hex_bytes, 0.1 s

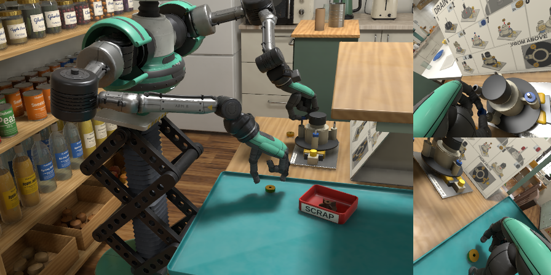R 134 513 933, 0 100 -1, 100 0 7, 32, tips 15 14 124, 15 78 125, 6 44 74, -10 40 66, -21 39 60. L 266 473 1202, 0 100 -1, -92 0 -39, 3, tips 18 -34 105, 18 -59 108, 6 -45 63, -10 -43 56, -22 -42 51. Base. Camera 558, -2 39 92, 100 5 0

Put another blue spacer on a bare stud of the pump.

800800800800800800B138008008008008178007F37FE8078008008008008008008008007E7800800800FFF800800800800800800800800800800800800800800800800800800
